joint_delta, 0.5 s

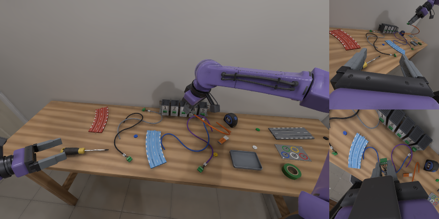R joints 137 53 49 107 -52 -79 41, 545 -244 1006, 31 7 -95, 43 -90 7, 19. L joints 138 65 9 98 46 -62 81, 529 280 941, 38 -90 -22, -89 -42 19, 94. Torso joints 691. Base. Camera 131 -22 1414, 72 -20 -67, -27 -96 0

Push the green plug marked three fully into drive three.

R433433440467359634756481 L501500500500500500500500 B500500500
